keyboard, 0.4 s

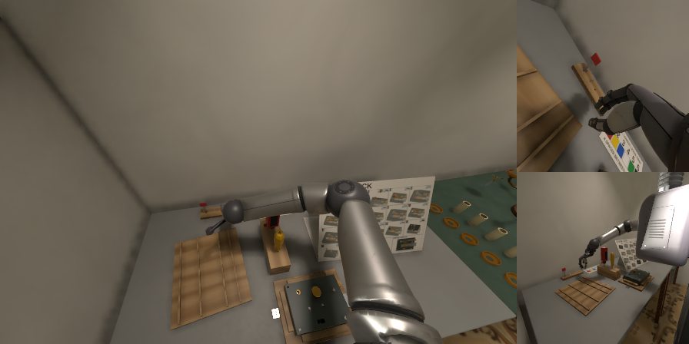R -119 601 370, 0 100 -1, -41 1 91, 17, tips 12 25 105, 20 54 105, 5 54 105, -8 34 56. Base. Camera 1512, 0 68 73, 100 0 0

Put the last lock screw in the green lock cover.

> a54 f17 w59 e9
